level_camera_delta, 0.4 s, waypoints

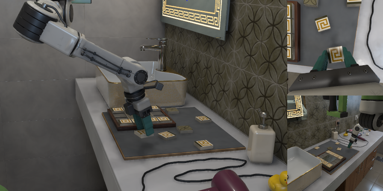R 17 473 1254, 27 95 15, 50 -1 -86, 49. Base. Camera 1349, 1 27 96, 100 -3 0

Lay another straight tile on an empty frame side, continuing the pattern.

R460482611500447501490 B500500500
